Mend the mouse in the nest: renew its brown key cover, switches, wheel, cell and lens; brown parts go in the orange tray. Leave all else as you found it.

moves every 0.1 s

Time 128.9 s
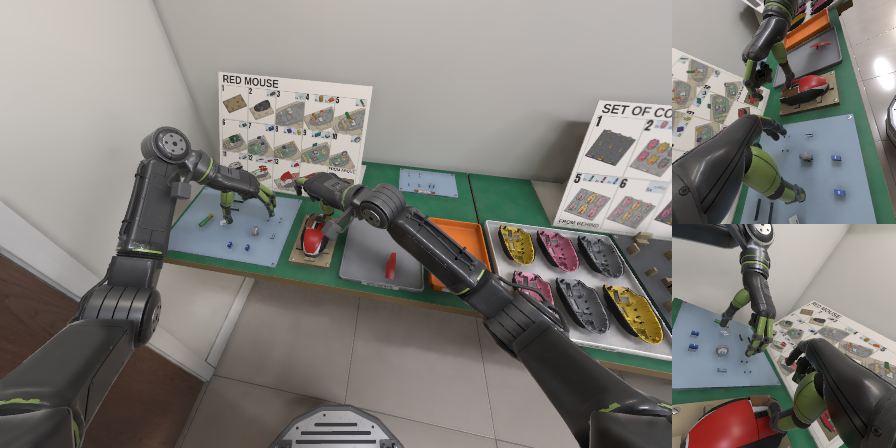C548 R484613365461587531439450562039t515509616i515583616m506544574r490540566l479539560e575605290 L447615363500600500406500467084t515503625i524404626m506404625r490460566l478461560e418599291 E500548

R504496499i502489492
R502495499t501510494i501491497
R501494498499499499500
R500495498498498498500i500495500
R500497498497497496500i500498500
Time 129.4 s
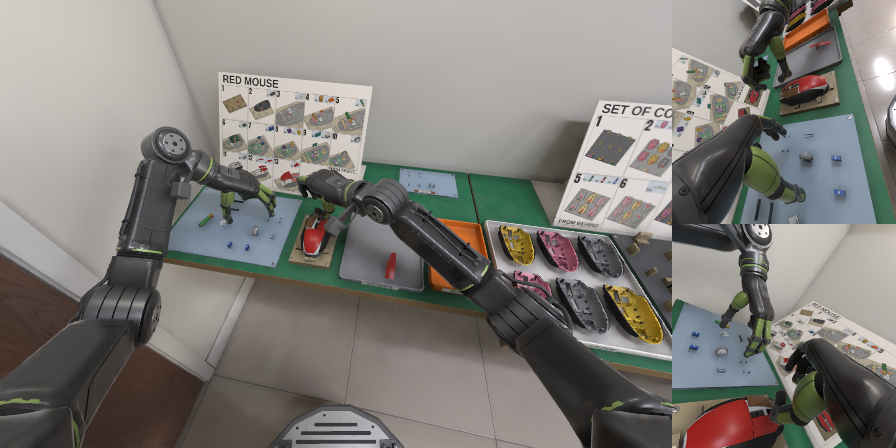C548 R485611365462588530438452562018t516523606i517569607m506544574r490540566l479539560e576603292 L447615363500600500406500467084t515503625i524404626m506404625r490460566l478461560e418599292 E500548

R500500498496495494500
R500502497495493491500t501503500
R500503496493490488500t501502499i501496499m500500499l500500499
R499504496491489487500t501502500i500499500m500500501l500499500
R499504496491489487500t500503499i500496499m500500499r500500499l500500499
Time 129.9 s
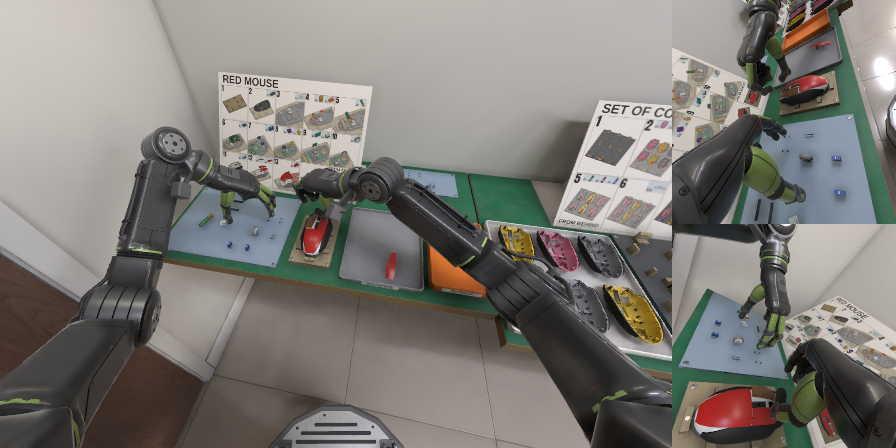C548 R485613363475596515422472556014t517526606i518566607m506544574r490540566l479539559e574594299 L447615363500600500406500467084t515503625i524404626m506404625r490460566l478461560e418599291 E500548

R499504496492490487500t500501501i500502501m500500501r499500500l500500501
R499504496492489487500i500502500
R500504496491489487500r500500501
R500505495491490487500
R499505495492490487500
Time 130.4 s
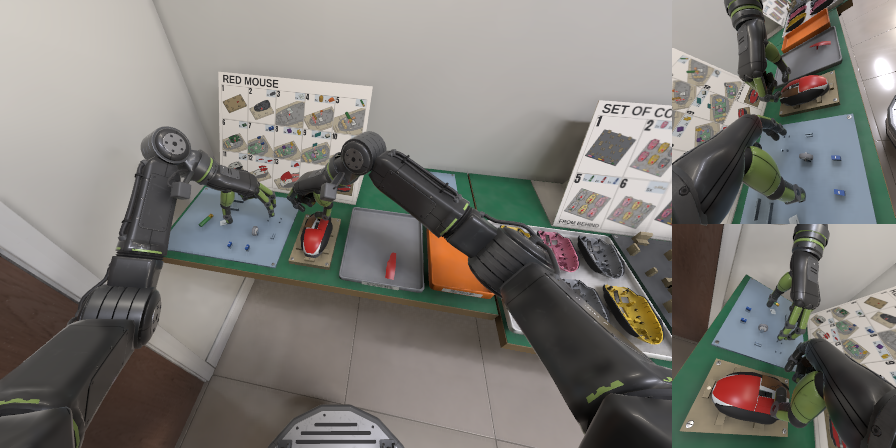C548 R485617360498600496409500542014t517527607i517568607m506544574r490540566l478539560e565584307 L447615363500600500406500467084t515503625i524404626m506404625r490460566l478461560e418599291 E500548

R499505496493490487500
R499503497494492490500
R500502497495494493500
hold
R501499498500499499500
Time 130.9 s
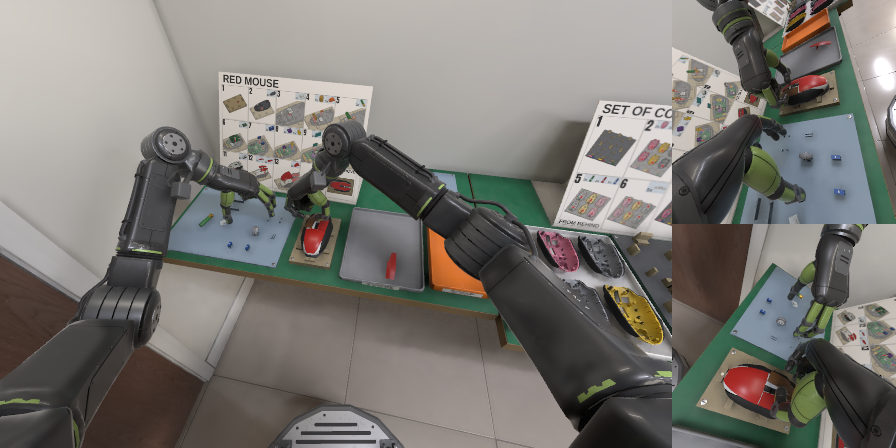C548 R486619359515598487406519529014t517527607i517568607m506544574r490540566l478539560e556577310 L447615363500600500406500467084t515503625i524404626m506404625r490460566l478461560e419599291 E500548

hold
R501499499500500500500
hold
hold
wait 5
R502499499
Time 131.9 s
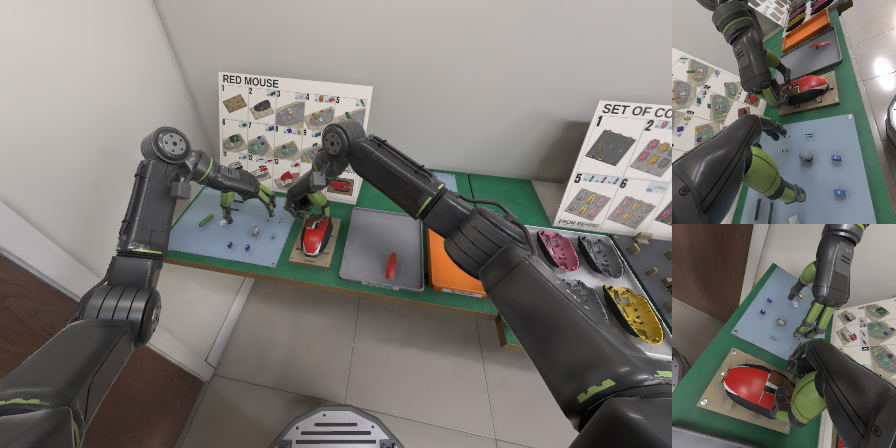C548 R486619359516598487406519529014t517527607i517568607m506544574r490540566l478539560e556577310 L447615363500600500406500467084t515503625i524404626m506404625r490460566l478461560e419599291 E500548

hold
hold
hold
R501502499500500499500
R502506499
R502507499
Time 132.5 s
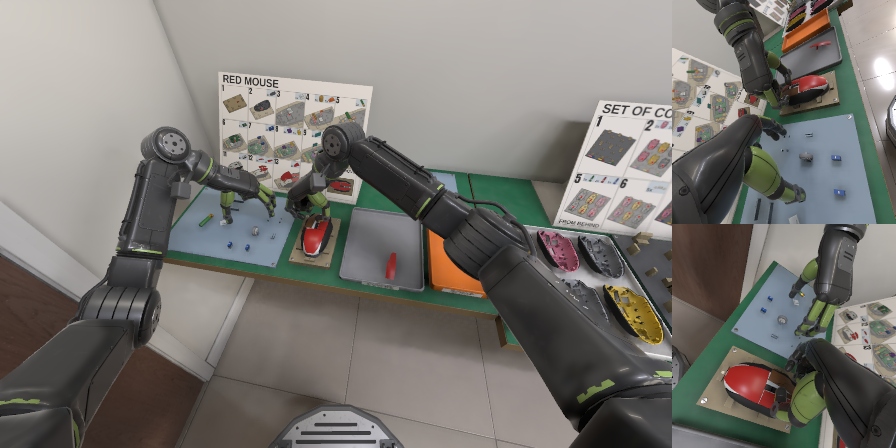C548 R486620359517598487406520529014t517527607i517568607m506544574r490540566l478539560e555578310 L447615363500600500406500467084t515503625i524404626m506404625r490460566l478461560e419599291 E500548

R502506499
hold
hold
Rt500505500i500495500
hold
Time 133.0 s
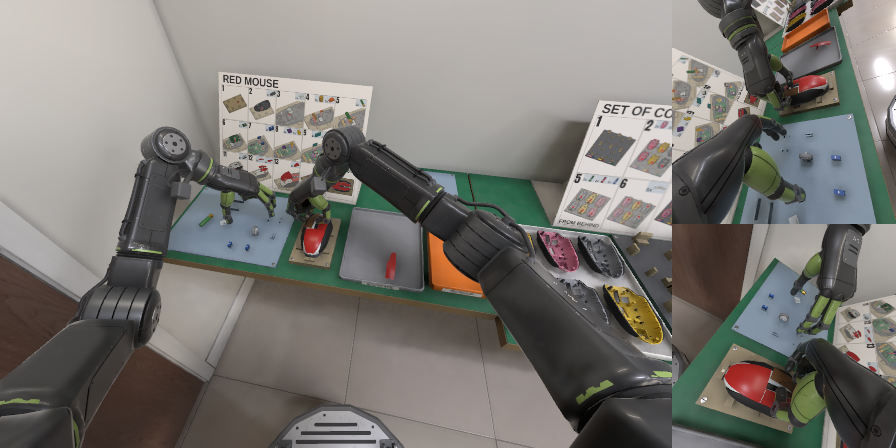C548 R486622359517598487406520529011t517528606i517566608m506544574r490540566l478539560e555578309 L447615363500600500406500467084t515503625i524404626m506404625r490460566l478461560e419599291 E500548

R500500498500500500500
Ri500495500
Ri501495500
R501500499t501501500
Rt501499500i500499500
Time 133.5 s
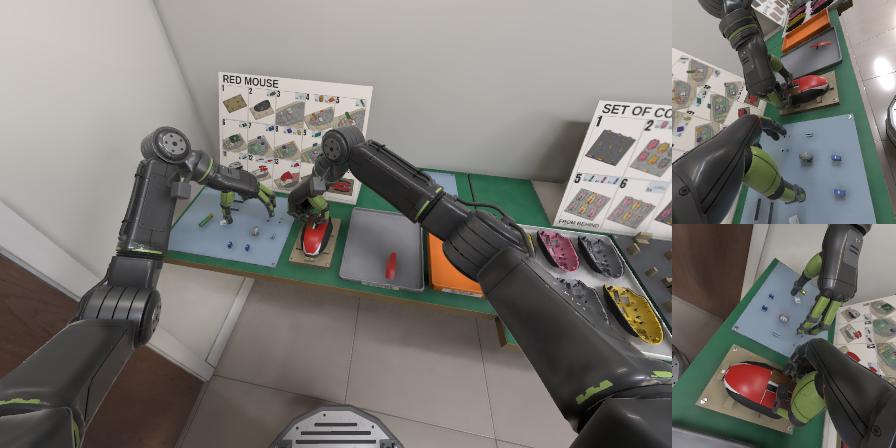C548 R486622359517598487406520529006t517531606i518561608m506544574r490540566l478539560e555578309 L447615363500600500406500467084t515503625i524404626m506404625r490460566l478461560e419599291 E500548

Rt501501499i500498498m500500498r500500498l501500498
Rt500502499i500497498m500500497r500500497l501500497
Rt501504499i501496498m500500497
Rm500500497r500500497l500500497
Rm500500497r500500497
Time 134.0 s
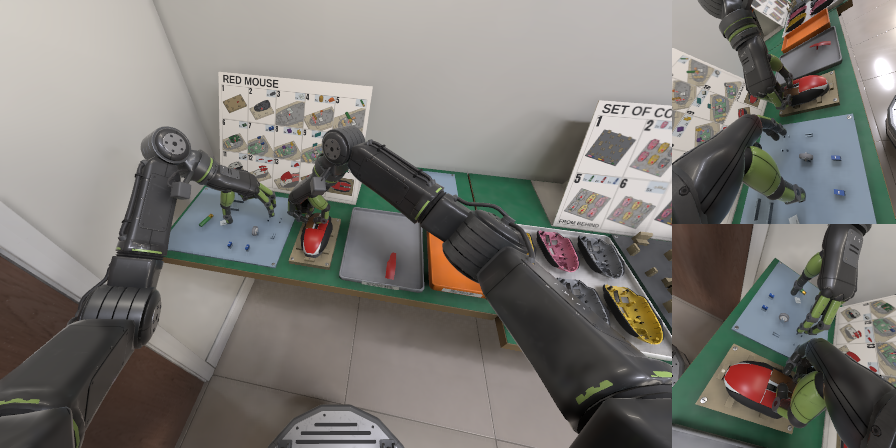C548 R486622359517598487406520529006t517532606i518561608m506544571r490540563l479539556e555578309 L447615363500600500406500467084t515503625i524404626m506404625r490460566l478461560e419599291 E500548

Rm500500497l500500498
R501499499
R501496499m500500497r500501498l500501498
R501492499
R501485498
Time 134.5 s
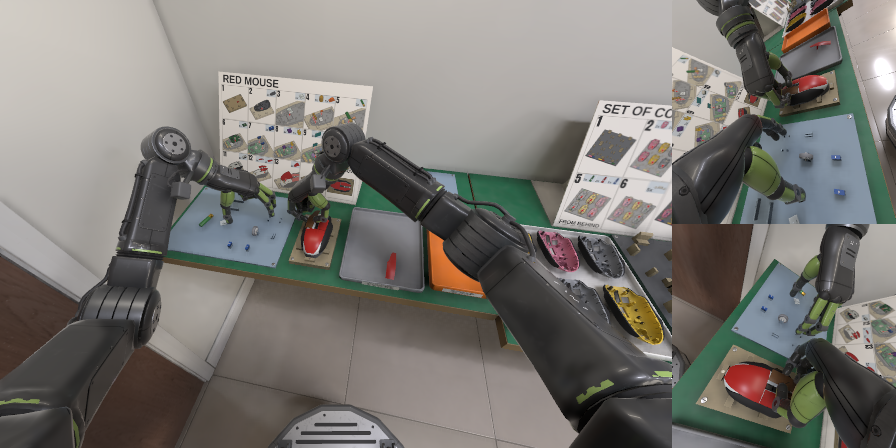C548 R486620359517598487406520529005t518532606i518561608m506544566r490541560l478540554e555578309 L447615363500600500406500467084t515503625i524404626m506404625r490460566l478461560e419599291 E500548

R501481498
R501484499
R502491499 L501498499
R503495499 L502495499500501500500
R506497499501501500500 L504491498
